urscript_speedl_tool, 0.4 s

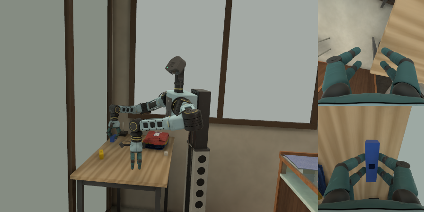R -329 557 1850, -1 100 0, -100 -1 9, 19, tips 18 -16 130, 19 20 131, -19 18 131, -19 -17 130. L -106 533 1268, -1 100 0, -15 0 99, 45, tips 18 30 131, 19 -31 131, -19 -31 131, -19 31 131. Base. Camera 1450, 1 16 99, 100 -4 0

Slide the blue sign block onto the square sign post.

speedl(in_tool([-0.163, 0.006, -0.088, -0.02, 0.00, -0.04]), a=5) # right
rq_move(246) # right
set_thumb([0.000, 0.000, 0.000]) # right
set_index([0.000, 0.000, 0.000]) # right
set_middle([0.000, 0.000, 0.000]) # right
set_ring([0.000, 0.000, 0.000]) # right
speedl(in_tool([0.000, 0.000, 0.000, 0.00, 0.00, 0.00]), a=5) # left
rq_move(153) # left
set_thumb([0.000, 0.000, 0.000]) # left
set_index([0.000, 0.000, 0.000]) # left
set_middle([0.000, 0.000, 0.000]) # left
set_ring([0.000, 0.000, 0.000]) # left
set_base([0.000, 0.000, 0.000])
